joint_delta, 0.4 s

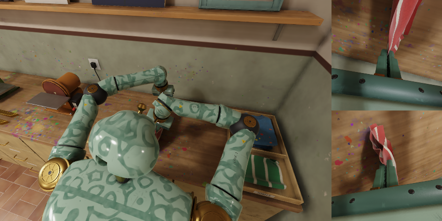R joints 121 19 -85 112 -110 93 -111, 436 30 160, 17 28 -95, 0 96 28, 2. L joints 126 11 -104 66 133 -92 -99, 645 38 165, 26 -11 -96, 1 99 -12, 3. Torso joints 219. Base. Camera -17 -161 738, 70 22 -68, 28 -96 -1

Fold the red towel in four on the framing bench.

R453589492582473454514498 L478442482469480528513497 T498 B500500500
